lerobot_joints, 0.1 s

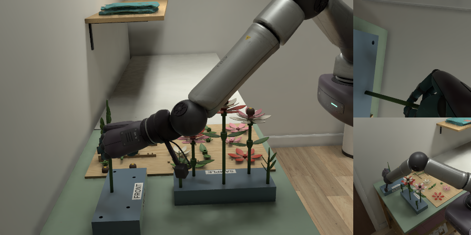R joints -42 66 -18 68 -86 36 62, 736 223 143, 45 -72 -53, 87 50 6, 0, tips 16 38 123, 16 53 125, 7 44 66, -10 42 58, -21 40 53. Torso joints 711. Base. Camera 572 1075 532, 0 -94 -33, -100 1 -4
{"j1.pos": -42.3, "j2.pos": 66.1, "j3.pos": -18.2, "j4.pos": 67.8, "j5.pos": -86.3, "j6.pos": 36.0, "j7.pos": 62.5, "grip.pos": 0, "thumb_x.pos": 15.8, "thumb_y.pos": 37.6, "thumb_z.pos": 123.3, "index_x.pos": 16.4, "index_y.pos": 53.3, "index_z.pos": 125.2, "middle_x.pos": 6.5, "middle_y.pos": 43.7, "middle_z.pos": 66.4, "ring_x.pos": -9.9, "ring_y.pos": 41.7, "ring_z.pos": 58.5, "little_x.pos": -21.4, "little_y.pos": 40.4, "little_z.pos": 52.9, "t1.pos": 711.1, "forward.pos": 0.0, "left.pos": 0.0, "turn_left.pos": 0.0}

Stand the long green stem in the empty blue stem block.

{"j1.pos": -42.3, "j2.pos": 67.0, "j3.pos": -18.4, "j4.pos": 67.4, "j5.pos": -86.7, "j6.pos": 35.8, "j7.pos": 63.4, "grip.pos": 0, "thumb_x.pos": 15.8, "thumb_y.pos": 43.1, "thumb_z.pos": 122.3, "index_x.pos": 17.4, "index_y.pos": 47.8, "index_z.pos": 123.2, "middle_x.pos": 6.5, "middle_y.pos": 43.7, "middle_z.pos": 66.6, "ring_x.pos": -10.0, "ring_y.pos": 41.6, "ring_z.pos": 59.0, "little_x.pos": -21.3, "little_y.pos": 40.4, "little_z.pos": 53.9, "t1.pos": 711.1, "forward.pos": 0.0, "left.pos": 0.0, "turn_left.pos": 0.0}
